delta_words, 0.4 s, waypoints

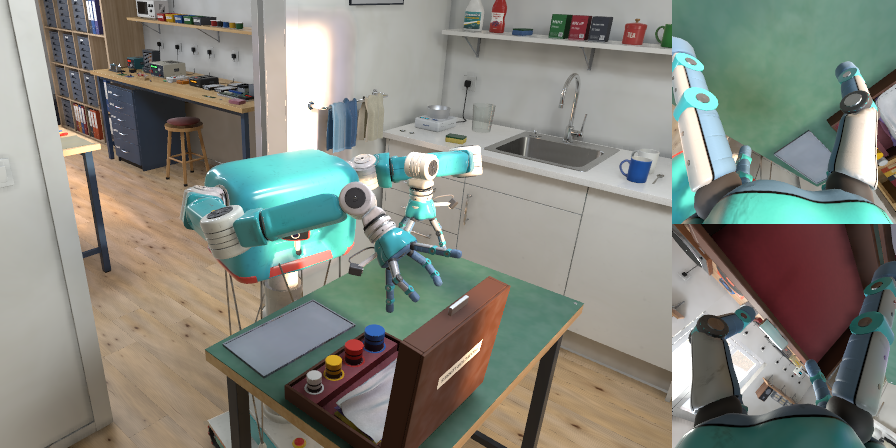R 182 523 885, 60 60 -52, 57 13 81, 82, tips 0 -48 124, 96 0 109, 0 48 123, -97 0 108. L 245 642 1332, 6 100 -6, 75 -8 -66, 126, tips 0 72 123, 96 0 109, 0 -73 123, -96 0 109. Base. Camera 847, 1 41 91, 100 -2 0

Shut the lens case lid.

R right 29 up 6 near 12 tipaway 2 cw 5 tipright 8 open 1t500500500i500500500m500500500r500500500 L right 4 up 1 away 18 tipaway 1t500501500i499500501m500500500r500500500 B500500500
